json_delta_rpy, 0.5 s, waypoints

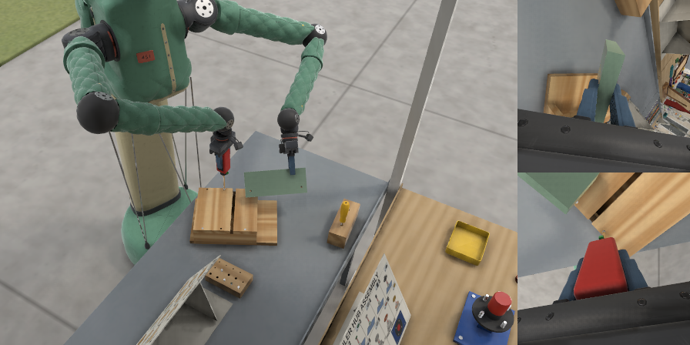R 547 48 246, 0 -1 -100, 41 -91 1, 42. L 696 273 183, 61 -34 -72, 61 -37 70, 18. Base. Camera 1763 -688 1612, -57 42 -71, 58 81 2

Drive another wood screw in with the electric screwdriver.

{"right": {"position": {"x": -1.3, "y": -1.1, "z": -16.0}, "rotation": {"roll": 0.5, "pitch": 0.2, "yaw": -0.8}, "grip": 0.29}, "left": {"position": {"x": -0.2, "y": 0.1, "z": 1.0}, "rotation": {"roll": -1.0, "pitch": -0.1, "yaw": 0.0}, "grip": 0.00}}
